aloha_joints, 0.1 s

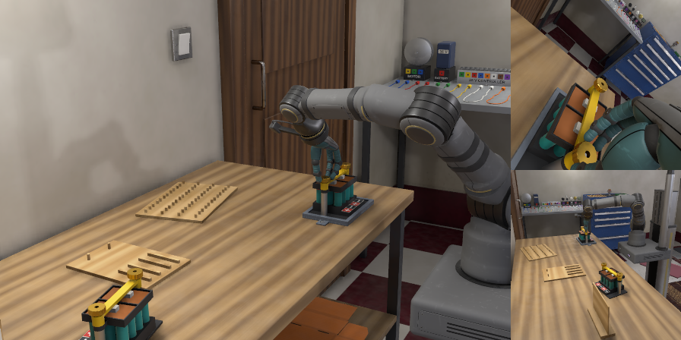R joints 115 -43 100 92 6 81 92, 453 -34 105, 0 0 -100, -27 -96 0, 24, tips 14 20 105, 20 57 105, 5 57 105. Torso joints 425. Base. Camera -134 1259 573, 49 -82 -30, -86 -51 -3
[2.008, -0.750, 1.743, 1.607, 0.098, 1.419, 1.607, 0.30, 0.014, 0.020, 0.105, 0.020, 0.057, 0.105, 0.005, 0.057, 0.105, 0.425, 0.000, 0.000, 0.000]

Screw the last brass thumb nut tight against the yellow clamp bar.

[1.677, -0.508, 1.584, 1.891, -0.113, 1.013, 1.299, 0.35, 0.013, 0.018, 0.104, 0.020, 0.059, 0.105, 0.005, 0.059, 0.105, 0.423, 0.000, 0.000, 0.000]
